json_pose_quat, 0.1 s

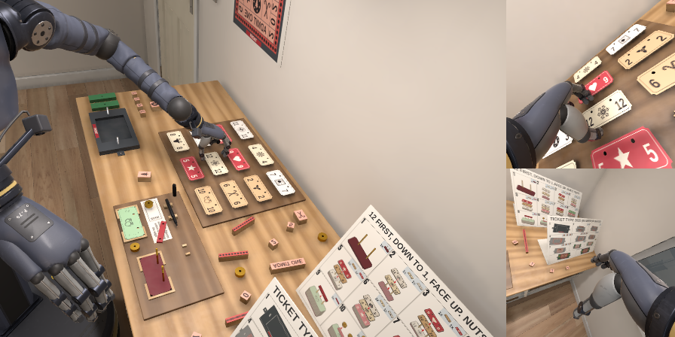R 572 -214 407, 0 0 -100, 100 0 0, 96, tips 15 -12 123, 21 106 124, 4 106 125, -13 107 122, -28 104 102. L 410 543 41, 2 2 -100, -67 -74 -3, 60, tips 15 -9 124, 23 -84 125, 6 -84 126, -10 -40 66, -22 -39 59. Base. Camera 880 -425 882, -24 73 -64, 92 39 10
{"right": {"position": [0.572, -0.214, 0.407], "rotation": [0.000, -0.707, -0.707, 0.000], "gripper": 0.096, "thumb": [0.015, -0.012, 0.123], "index": [0.021, 0.106, 0.124], "middle": [0.004, 0.106, 0.125], "ring": [-0.013, 0.107, 0.122], "little": [-0.028, 0.104, 0.102]}, "left": {"position": [0.410, 0.543, 0.041], "rotation": [0.016, -0.933, 0.360, -0.006], "gripper": 0.060, "thumb": [0.015, -0.009, 0.124], "index": [0.023, -0.084, 0.125], "middle": [0.006, -0.084, 0.126], "ring": [-0.010, -0.040, 0.066], "little": [-0.022, -0.039, 0.059]}, "base": [0.000, 0.000, 0.000]}

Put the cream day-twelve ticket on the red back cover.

{"left": {"position": [0.410, 0.544, 0.027], "rotation": [0.015, -0.933, 0.360, -0.004], "little": [-0.021, -0.039, 0.059]}}
